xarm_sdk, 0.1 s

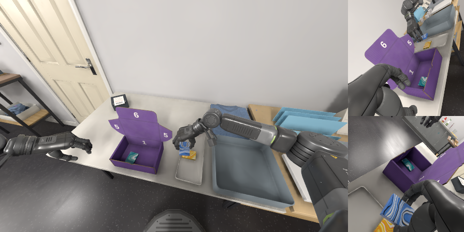R 416 -48 887, 0 2 -100, 0 100 2, 46, tips 15 11 124, 24 73 125, 7 72 126, -10 42 56, -22 41 51. L 331 381 968, 13 -23 -97, -49 84 -26, 42, tips 15 -18 124, 24 -75 126, 6 -75 126, -10 -40 66, -22 -39 60. Base. Head 0 41. Camera 88 1 1407, 73 0 -68, 0 -100 0
right.set_servo_cartesian([416.5, -48.0, 886.6, 179.0, 0.2, 179.9])
right.set_gripper_position(411)
right.move_thumb(15.2, 11.2, 124.2)
right.move_index(23.6, 73.2, 125.2)
right.move_middle(6.7, 71.9, 125.8)
right.move_ring(-10.2, 41.6, 56.3)
right.move_little(-21.6, 40.7, 51.4)
left.set_servo_cartesian([330.7, 381.3, 968.0, -165.0, -0.2, -149.9])
left.set_gripper_position(369)
left.move_thumb(15.1, -18.3, 124.3)
left.move_index(23.8, -74.9, 125.5)
left.move_middle(6.4, -75.2, 125.7)
left.move_ring(-10.2, -39.9, 66.0)
left.move_little(-21.6, -39.0, 59.6)
base.move(0.0, 0.0, 0.0)
head.move(0.0, 41.3)

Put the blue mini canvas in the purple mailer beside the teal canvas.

right.set_servo_cartesian([387.3, -3.2, 902.0, 179.0, 0.3, 174.9])
right.set_gripper_position(282)
right.move_thumb(15.5, 25.5, 123.4)
right.move_index(23.5, 67.3, 124.0)
right.move_middle(6.4, 64.9, 123.9)
right.move_ring(-10.1, 43.2, 55.7)
right.move_little(-21.4, 41.3, 50.8)
left.set_servo_cartesian([330.8, 381.4, 967.6, -165.0, -0.2, -149.9])
left.move_thumb(15.2, -18.2, 124.3)
left.move_ring(-10.3, -40.2, 66.2)
left.move_little(-21.1, -39.1, 58.9)
